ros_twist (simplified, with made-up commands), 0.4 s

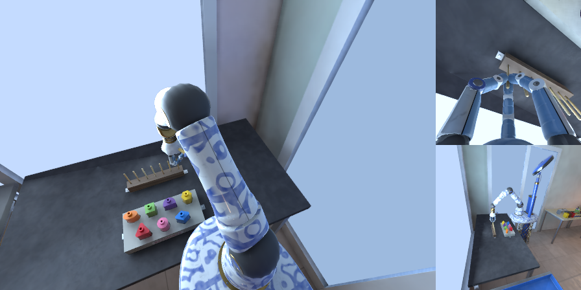R 548 57 114, 0 1 -100, 10 100 1, 1, tips 0 -9 146, 7 4 146, -7 4 146. Base. Camera 10 116 802, 59 -30 -75, -45 -89 0

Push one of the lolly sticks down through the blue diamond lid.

twist: {linear: {x: 0.000, y: 0.001, z: 0.082}, angular: {x: 0.00, y: 0.00, z: 0.00}}
gripper: {position: 0.000}
thumb: {thumb_x: 0.000, thumb_y: 0.000, thumb_z: 0.000}
index: {index_x: 0.000, index_y: 0.000, index_z: 0.000}
middle: {middle_x: 0.000, middle_y: 0.000, middle_z: 0.000}
cmd_vel: {linear: {x: 0.000, y: 0.000}, angular: {z: 0.000}}
